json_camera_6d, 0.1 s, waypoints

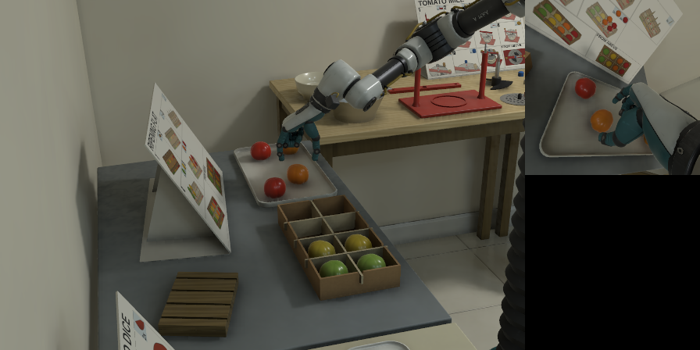R 89 -47 1698, 4 91 41, -99 0 10, 45, tips 15 6 124, 15 88 125, 6 43 74, -10 40 66, -21 39 59. Base. Camera 749, -5 -91 -42
{"arm": {"position": [0.089, -0.047, 1.698], "rotation": [-0.092, 0.413, -0.906, -0.995, 0.001, 0.102], "gripper": 0.045, "thumb": [0.015, 0.006, 0.124], "index": [0.015, 0.088, 0.125], "middle": [0.006, 0.043, 0.074], "ring": [-0.010, 0.040, 0.066], "little": [-0.021, 0.039, 0.059]}, "base": [0.000, 0.000, 0.000]}

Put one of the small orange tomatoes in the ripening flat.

{"arm": {"position": [0.088, -0.051, 1.704], "rotation": [-0.113, 0.416, -0.902, -0.993, -0.011, 0.120], "gripper": 0.045, "thumb": [0.015, 0.005, 0.124], "index": [0.015, 0.088, 0.125], "middle": [0.006, 0.044, 0.074], "ring": [-0.010, 0.040, 0.065], "little": [-0.021, 0.039, 0.058]}, "base": [0.000, 0.000, 0.000]}
